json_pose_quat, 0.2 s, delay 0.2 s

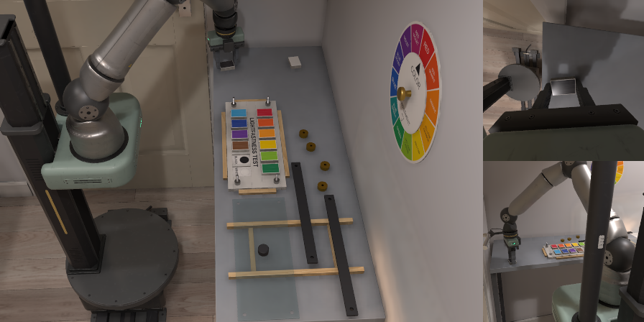R 410 349 18, 0 0 -100, 98 21 0, 47. Base. Camera 406 -1027 1103, 3 66 -75, 100 -4 0
{"arm": {"position": [0.410, 0.349, 0.018], "rotation": [0.000, 0.630, 0.777, 0.001], "gripper": 0.047}, "base": [0.000, 0.000, 0.000]}

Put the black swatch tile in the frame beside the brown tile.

{"arm": {"position": [0.411, 0.335, 0.071], "gripper": 0.037}}
